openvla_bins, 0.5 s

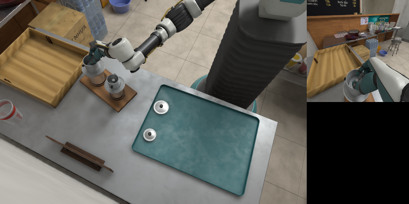R -279 -190 956, -60 51 62, -32 -86 40, 8, tips 15 31 124, 15 63 125, 7 44 73, -10 40 63, -21 39 59. Base. Camera 943, 0 -45 -89

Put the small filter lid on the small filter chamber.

155 139 94 124 115 111 20 128 128 128 128 128 128 128 128 128 128 128 130 128 128 128 128 128 128
